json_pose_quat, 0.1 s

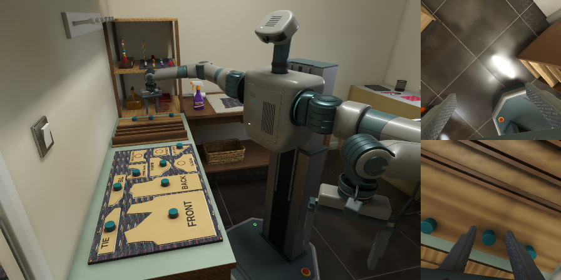R 272 -914 85, -1 -23 -97, 99 -10 2, 54. L 334 511 173, 0 0 -100, 57 -82 0, 128. Base. Camera 811 724 679, -47 -77 -44, -85 53 -1
{"right": {"position": [0.272, -0.914, 0.085], "rotation": [0.083, 0.739, 0.664, -0.080], "gripper": 0.054}, "left": {"position": [0.334, 0.511, 0.173], "rotation": [0.000, 0.954, 0.299, 0.001], "gripper": 0.128}, "base": [0.000, 0.000, 0.000]}

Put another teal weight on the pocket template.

{"right": {"position": [0.271, -0.950, 0.072], "rotation": [0.105, 0.728, 0.668, -0.113]}}
